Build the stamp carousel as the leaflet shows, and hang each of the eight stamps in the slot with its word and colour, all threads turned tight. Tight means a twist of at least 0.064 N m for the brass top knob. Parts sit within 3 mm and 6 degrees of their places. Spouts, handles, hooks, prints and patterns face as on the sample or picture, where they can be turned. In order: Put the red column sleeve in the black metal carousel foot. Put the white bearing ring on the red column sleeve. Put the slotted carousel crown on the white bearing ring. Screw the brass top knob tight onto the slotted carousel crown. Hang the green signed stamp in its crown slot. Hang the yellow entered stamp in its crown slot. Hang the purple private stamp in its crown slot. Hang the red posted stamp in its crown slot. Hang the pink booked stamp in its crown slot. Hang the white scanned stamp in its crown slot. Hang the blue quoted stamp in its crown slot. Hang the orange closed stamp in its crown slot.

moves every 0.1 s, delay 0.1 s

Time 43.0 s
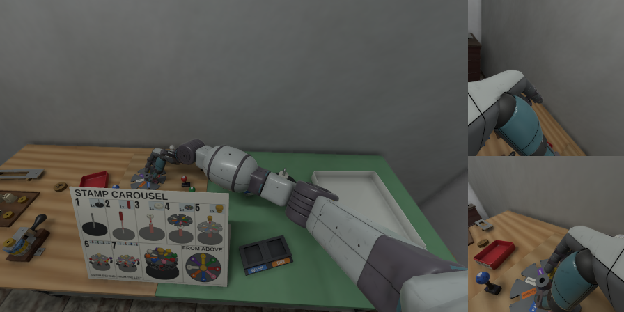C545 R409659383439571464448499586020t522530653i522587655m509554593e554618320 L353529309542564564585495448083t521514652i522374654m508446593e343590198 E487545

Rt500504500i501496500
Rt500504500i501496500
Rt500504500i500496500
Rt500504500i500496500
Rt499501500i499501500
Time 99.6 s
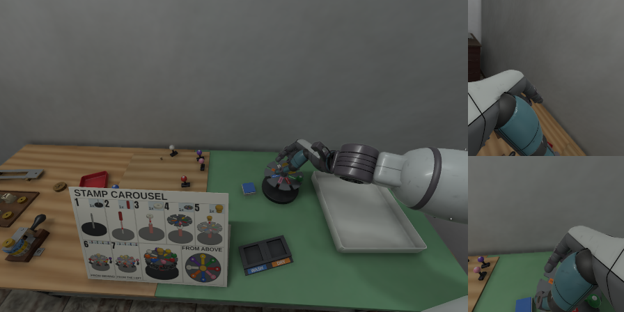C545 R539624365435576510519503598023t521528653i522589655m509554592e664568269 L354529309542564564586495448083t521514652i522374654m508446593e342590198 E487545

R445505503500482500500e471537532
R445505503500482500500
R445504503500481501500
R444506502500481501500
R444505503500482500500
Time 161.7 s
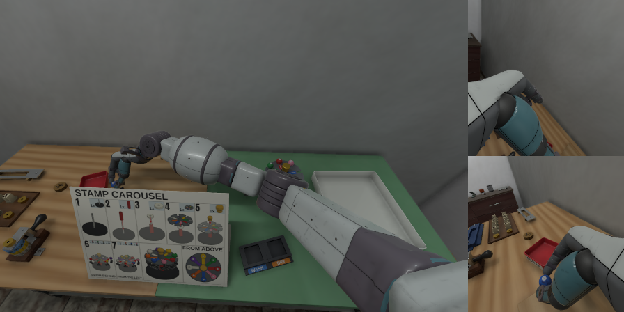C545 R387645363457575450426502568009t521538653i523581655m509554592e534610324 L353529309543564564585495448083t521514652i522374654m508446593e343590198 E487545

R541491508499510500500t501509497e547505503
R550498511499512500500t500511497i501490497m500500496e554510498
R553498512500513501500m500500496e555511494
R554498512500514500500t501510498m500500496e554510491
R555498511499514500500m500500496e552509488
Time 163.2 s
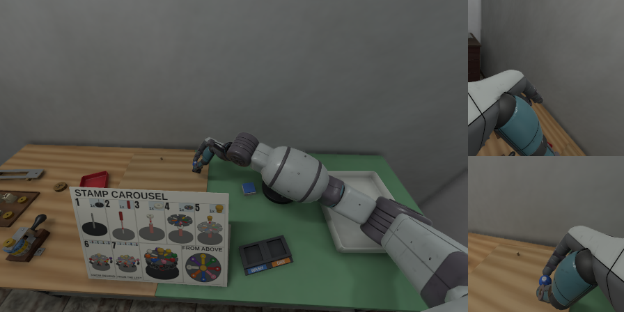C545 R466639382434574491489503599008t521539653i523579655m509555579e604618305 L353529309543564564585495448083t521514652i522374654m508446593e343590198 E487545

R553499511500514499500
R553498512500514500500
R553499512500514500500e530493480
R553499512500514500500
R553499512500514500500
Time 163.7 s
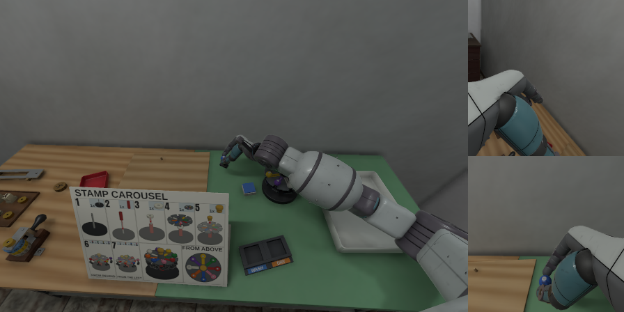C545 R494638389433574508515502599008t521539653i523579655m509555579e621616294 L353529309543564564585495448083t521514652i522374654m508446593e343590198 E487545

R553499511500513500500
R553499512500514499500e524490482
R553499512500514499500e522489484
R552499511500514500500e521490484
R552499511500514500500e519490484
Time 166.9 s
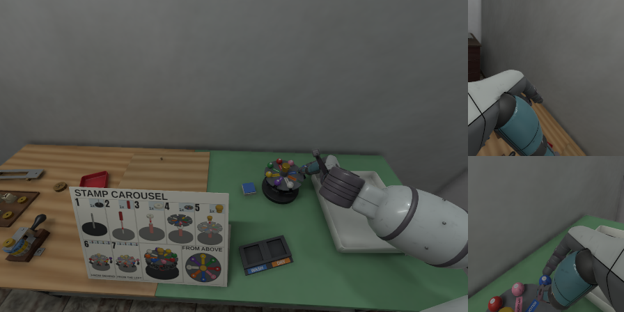C545 R570637371462574556585504552008t522539653i523579655m509556579e655600253 L354529309542564564585495448083t521514652i522374654m508446593e343590198 E487545

R490504498
R495503499
hold
R500501500
hold
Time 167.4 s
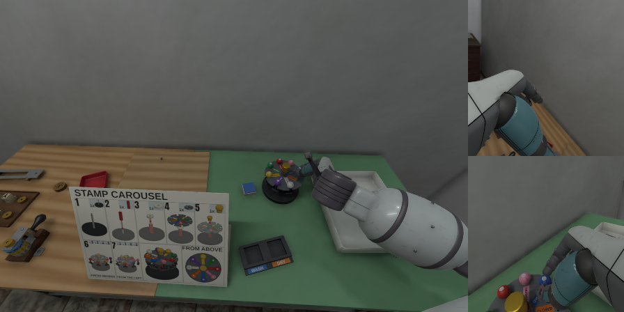C545 R565638370462574556585503553008t522539653i523579655m509556579e653604254 L354529309542564564585495448083t521514652i522374654m508446593e343590198 E487545

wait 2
Rt501505499i501495499
Rt499500500i500499500
Rt500499500i500501500
hold
Rt501500500i500501500
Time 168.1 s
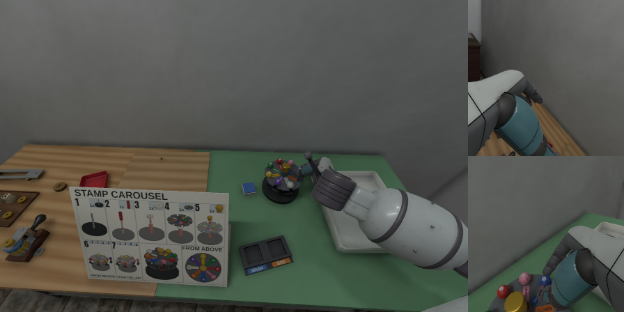C545 R565638371462574556585503553010t521537653i523580655m509556579e653604254 L354529309542564564585495448083t521514652i522374654m508446593e343590198 E487545

Rt501499500i500501500
Rt500495500i499505500m500500501
Rt500491500i499508500m500499506
Ri499506500m500498509
Rm500498509
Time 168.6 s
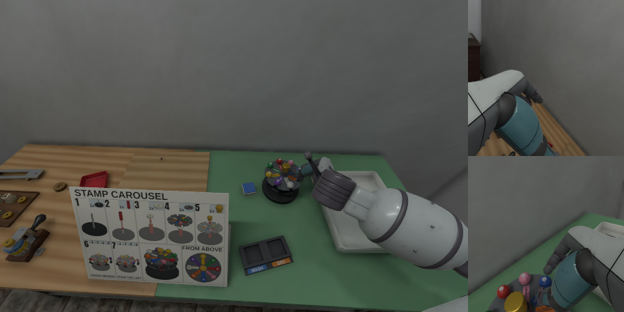C545 R565638371462574556585503553018t522532653i522586655m509556581e653604254 L354529309542564564585495448083t521514652i522374654m508446593e343590198 E487545

Rt500498500m499500507
Rm499500503
Rm500500503
Rm500500502
R500496500
R500491500
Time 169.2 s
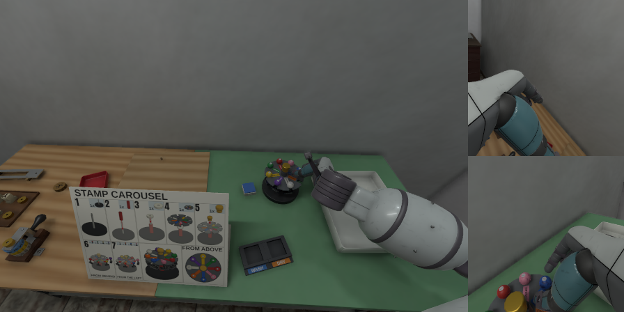C545 R565638371462574556585503553023t522528653i522589655m509554592e653604254 L354529309542564564585495448083t521514652i522374654m508446593e343590198 E487545

R500481501
R500469502500499500500e506484510
R499465504499495499500e510477512
R497470507499491498500e511475511
R488484506499488498500e507483510
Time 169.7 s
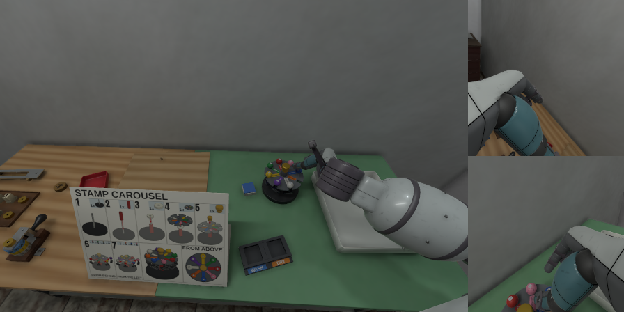C545 R565627372461574555583503555023t522528653i522589655m508554592e655599258 L353529309542564564585495448083t521514652i522374654m508446593e343590198 E487545

R474492502500485498500e501493510
R461501498500482498500e495504510
R453504495500479498500e491509512
R449505495500477497500e489510515
R447506495500477497500e486512518
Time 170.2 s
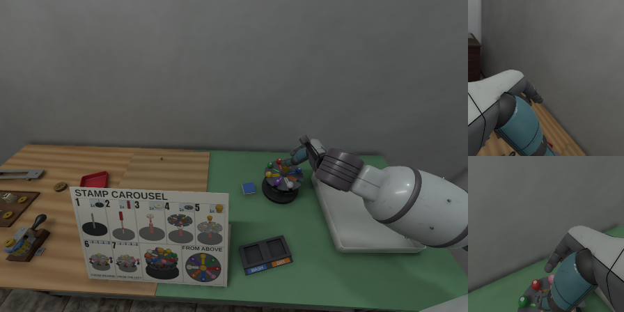C545 R550623372451577541564500576023t522528653i522589655m508554592e654597264 L353529309542564564586495448083t521514652i522374654m508446593e343590198 E487545

R447505495500477497500e484512520
R447506495500477498500e483512522
R447505495500477498500e481511524
R446505495500477497500e478511526
R446504495500477497500e475510529
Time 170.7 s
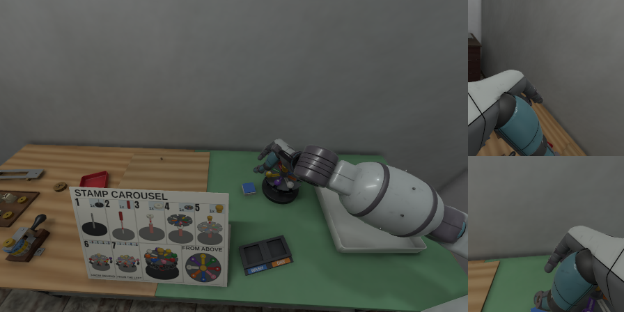C545 R522626368443580519528497596023t522528653i522589655m508554592e645603276 L354529309542564564586495448083t521514652i522374654m508446593e343590198 E487545

R446505495500477497500
R446506495499477498500
R446505496499477498500
R445505495500477497500
R445505495500477497500e463502536
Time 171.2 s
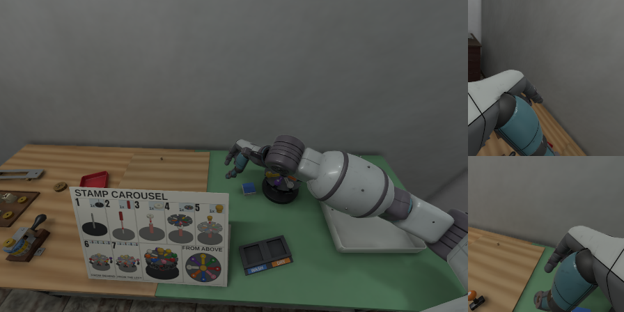C545 R493629365445584495487497599023t522528653i522589655m508554592e630609292 L354529309542564564586495448083t521514652i522374654m508446593e343590198 E487545

R444505495500477497500e461499537
R445505495500477497500
R445506494499477497500
R446507494499478497500
R453513494500479498500
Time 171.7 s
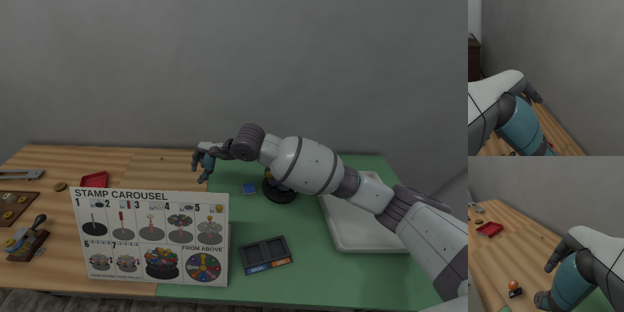C545 R465632361457587475448499586023t522528653i522589655m508554592e609609311 L353529309542564564586495448083t521514652i522374654m508446593e343590198 E487545

R465523493500482498500
R478526493500487498500
R489521494500492499500
R496512497500496500500
R500506499
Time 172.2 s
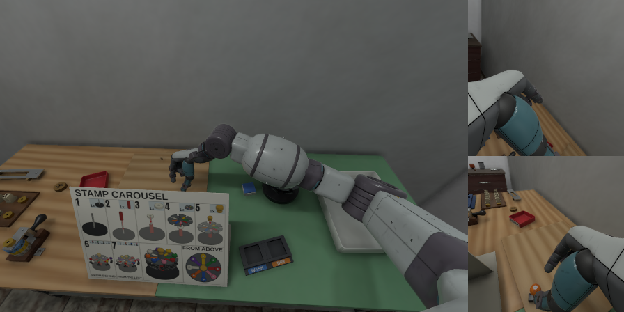C545 R450641358470588464426502567023t522528653i522589655m508554592e593610318 L354529309542564564586495448083t521514652i522374654m508446593e343590198 E487545

hold
hold
hold
R497508496t500504500i501496500
R495517493t500505500i501494500
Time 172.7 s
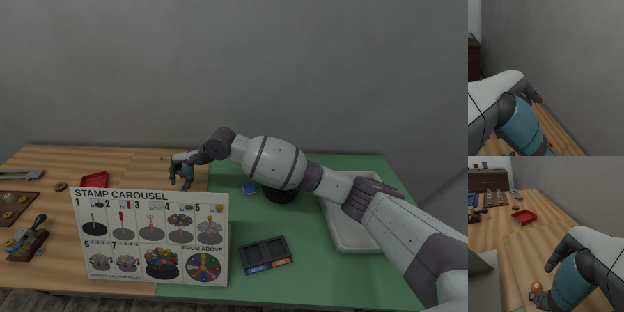C545 R449643357470588464426502567023t522528653i522589655m508554592e592611318 L353529309542564564585495448083t521514652i522374654m508446593e343590198 E487545

R493522491t500505500i501494500
R493518493t499504500i500494500
R495511495t499504500i500494500
Rt500504500i501494500
Rt500504500i501494500
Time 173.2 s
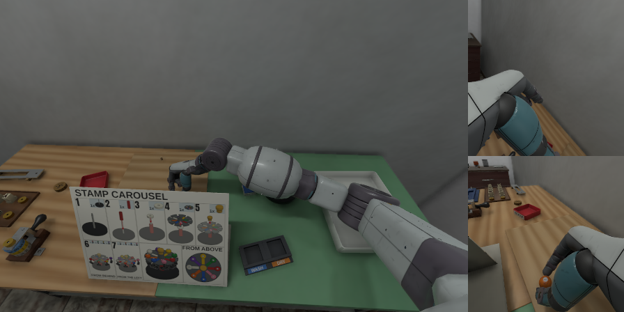C545 R446651354470588464425502567011t521535653i523579655m508554592e590615315 L353529309542564564585495448083t521514652i522374654m508446593e343590198 E487545

R501500500t500502499i500497499
Rt501506498i501494498m500500498
R500499500t501510497i501491497m500499496
R500494500t501511497i501490497e501495504
R500486500m500500496
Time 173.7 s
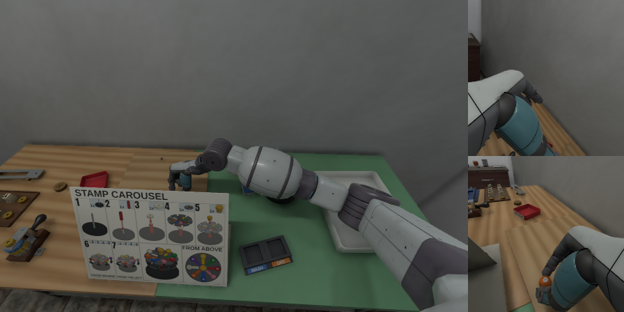C545 R447651354470588464426502567009t521536653i524577655m508554590e590615315 L353529309542564564585495448083t521514652i522374654m508446593e343590198 E487545

R501473500m500500496
R503463499500501500500m500500496
R512461499500502500500m500500496
R524468496
R538482494500502500500m500500496
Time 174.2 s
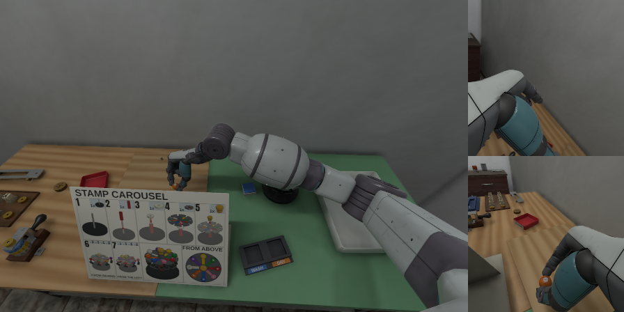C545 R450636353470588465427502568008t521537653i523577655m509554584e593610319 L353529309543564564585495448083t521514652i522374654m508446593e343590198 E487545

R548492493500502500500
R554500492499502500500e551487480
R554500493499502500500m500501498e552484478
R554502493499502500500e550483475
R553503492499502500500e549481473
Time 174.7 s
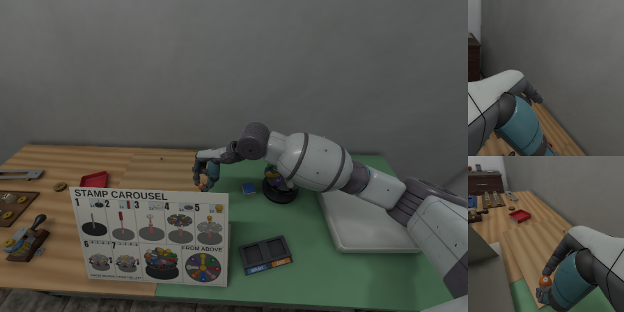C545 R475632350468588466430502571009t521537653i523577655m509554579e616603310 L353529309543564564585495448083t521514652i522374654m508446593e343590198 E487545

R554503492499502499500t502510498m500501499
R554502492500502499500
R553502493500502500500
R553502492499502500500
R553502492499502500500
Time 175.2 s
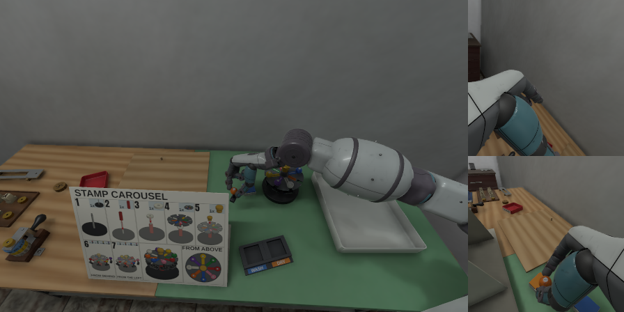C545 R504633345466588468433502574009t521536653i523577655m509555578e641591294 L353529309543564564585495448083t521514652i522374654m508446593e343590198 E487545

R554502493499502500500
R554503492499502500500
R554502493500502500500
R553502494500502500500
R553502497499502499500
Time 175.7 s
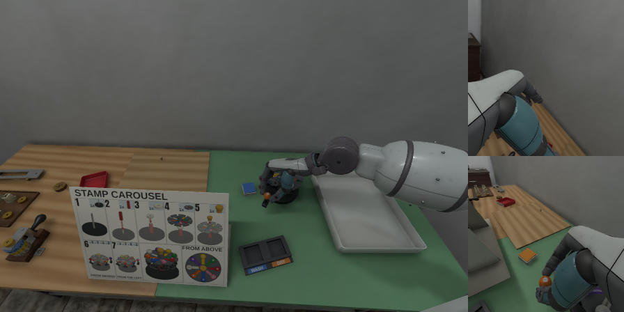C545 R532634341465588469436501577009t521536653i523577655m509556578e661570276 L353529309543564564585495448083t521514652i522374654m508446593e343590198 E487545

R554503501499502499500
R554503506499503500500
R552502512
R548502519500502500500
R538502527500502500500
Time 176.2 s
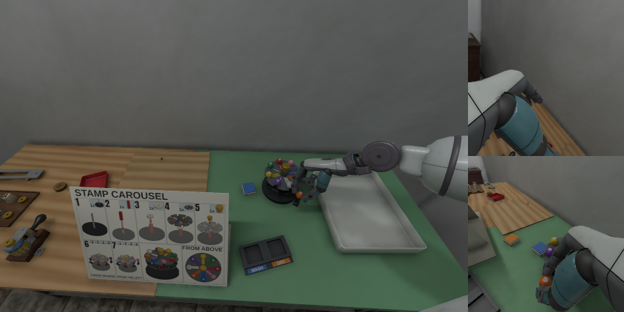C545 R560636344463588470440502580009t521536653i523577655m509555578e669547264 L353529309543564564585495448083t521514652i522374654m508446593e343590198 E487545

R527503531500502500500
R513502527
R504501519500501499500
R500500509
R500500503
